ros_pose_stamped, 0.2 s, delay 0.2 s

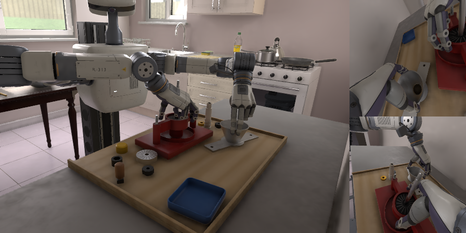R 465 -31 932, -27 25 -93, 68 73 0, 89, tips 15 -5 125, 24 98 126, 6 99 126, -10 40 66, -21 40 59. L 600 112 907, -2 2 -100, -61 80 3, 90, tips 15 6 124, 24 -101 125, 6 -98 125, -10 -43 56, -22 -42 51. Base. Camera 1004 -589 1210, -66 67 -34, 70 71 3
right_pose: {position: {x: 0.4655, y: -0.0313, z: 0.9319}, orientation: {x: -0.361, y: -0.913, z: -0.069, w: 0.178}}
right_gripper: {position: 0.0887}
right_thumb: {thumb_x: 0.0147, thumb_y: -0.0052, thumb_z: 0.1246}
right_index: {index_x: 0.0241, index_y: 0.0979, index_z: 0.1256}
right_middle: {middle_x: 0.0062, middle_y: 0.0989, middle_z: 0.1256}
right_ring: {ring_x: -0.0098, ring_y: 0.0405, ring_z: 0.0656}
right_little: {little_x: -0.0211, little_y: 0.0395, little_z: 0.0593}
left_pose: {position: {x: 0.6005, y: 0.1115, z: 0.9072}, orientation: {x: 0.320, y: -0.947, z: -0.011, w: 0.008}}
left_gripper: {position: 0.0901}
left_thumb: {thumb_x: 0.0152, thumb_y: 0.0056, thumb_z: 0.1242}
left_index: {index_x: 0.0241, index_y: -0.1008, index_z: 0.1251}
left_middle: {middle_x: 0.0064, middle_y: -0.0981, middle_z: 0.1254}
left_ring: {ring_x: -0.0100, ring_y: -0.0429, ring_z: 0.0559}
left_little: {little_x: -0.0219, little_y: -0.0422, little_z: 0.0509}
base: {forward: 0.0000, left: 0.0000, turn_left: 0.000}

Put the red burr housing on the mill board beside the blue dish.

right_pose: {position: {x: 0.4655, y: -0.0313, z: 0.9289}, orientation: {x: -0.362, y: -0.913, z: -0.069, w: 0.177}}
right_gripper: {position: 0.0591}
right_thumb: {thumb_x: 0.0158, thumb_y: 0.0017, thumb_z: 0.1245}
right_index: {index_x: 0.0246, index_y: 0.0904, index_z: 0.1254}
right_middle: {middle_x: 0.0062, middle_y: 0.0910, middle_z: 0.1247}
right_ring: {ring_x: -0.0099, ring_y: 0.0405, ring_z: 0.0658}
right_little: {little_x: -0.0208, little_y: 0.0396, little_z: 0.0593}
left_pose: {position: {x: 0.6007, y: 0.1118, z: 0.9119}, orientation: {x: 0.320, y: -0.947, z: -0.011, w: 0.008}}
left_gripper: {position: 0.0960}
left_thumb: {thumb_x: 0.0152, thumb_y: 0.0130, thumb_z: 0.1231}
left_index: {index_x: 0.0241, index_y: -0.1071, index_z: 0.1239}
left_middle: {middle_x: 0.0064, middle_y: -0.1072, middle_z: 0.1254}
left_ring: {ring_x: -0.0100, ring_y: -0.0419, ring_z: 0.0599}
left_little: {little_x: -0.0219, little_y: -0.0412, little_z: 0.0538}
base: {forward: 0.0000, left: 0.0001, turn_left: 0.000}
